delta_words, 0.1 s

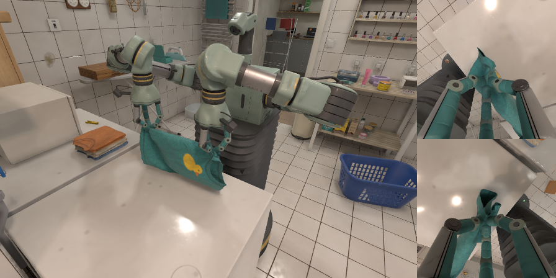R -197 344 663, 0 100 0, 55 0 84, 2, tips 0 -10 143, 7 4 143, -8 4 143. L 17 343 520, -1 100 -1, -54 -1 -84, 3, tips 0 10 143, 8 -5 143, -7 -5 143. Base. Camera 1368, 1 51 86, 100 -2 0

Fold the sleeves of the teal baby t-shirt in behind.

R left 16 down 22 near 23 tipaway 0 open 16t500520487i475486479m526485478 L left 15 down 21 near 23 tipaway 0 open 13t500481488i475515479m524514480 B500500500
